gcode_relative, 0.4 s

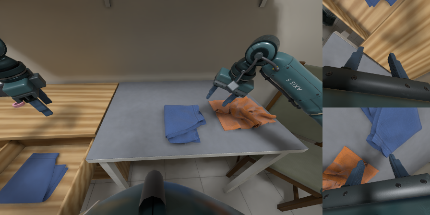R 472 -251 325, 26 14 -95, 45 86 25, 59. L 443 390 341, 10 0 -99, 84 54 9, 60. Base. Head -3 41. Camera 113 -4 608, 75 -4 -66, -5 -100 0

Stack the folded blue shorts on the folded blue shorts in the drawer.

T1 G91 G1 X-14.5 Y6.3 Z18.2 A-0.8 B6.1 C-8.7 S59.3
